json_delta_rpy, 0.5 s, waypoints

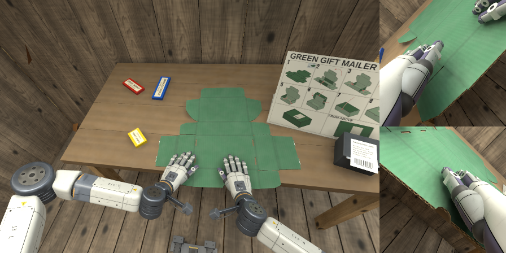R 557 -181 757, 30 7 -95, 92 23 31, 31, tips 56 104 75, 27 144 96, 4 155 100, -17 145 97, -40 123 85. L 541 3 785, 24 -6 -97, -94 22 -24, 29, tips 56 -104 74, 27 -144 97, 5 -153 102, -17 -142 102, -40 -123 85. Base. Camera 256 -142 1533, 58 18 -80, 16 -98 -10

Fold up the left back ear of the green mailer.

{"right": {"position": {"x": -14.7, "y": 7.6, "z": -18.3}, "rotation": {"roll": 0.2, "pitch": 0.6, "yaw": -1.2}, "grip": 0.19, "thumb": {"thumb_x": 0.0, "thumb_y": 0.0, "thumb_z": -0.1}, "index": {"index_x": 0.6, "index_y": -1.8, "index_z": 2.0}, "middle": {"middle_x": -0.4, "middle_y": -1.7, "middle_z": 2.2}, "ring": {"ring_x": -0.4, "ring_y": -0.2, "ring_z": 1.1}, "little": {"little_x": -1.1, "little_y": 1.6, "little_z": -0.7}}, "left": {"position": {"x": -11.2, "y": 10.6, "z": -38.9}, "rotation": {"roll": 0.2, "pitch": 0.4, "yaw": 0.0}, "thumb": {"thumb_x": 0.3, "thumb_y": 0.4, "thumb_z": 0.1}, "index": {"index_x": 0.0, "index_y": -1.0, "index_z": -2.2}, "middle": {"middle_x": -0.2, "middle_y": -1.4, "middle_z": -1.0}, "ring": {"ring_x": -0.3, "ring_y": -3.1, "ring_z": -4.1}}}
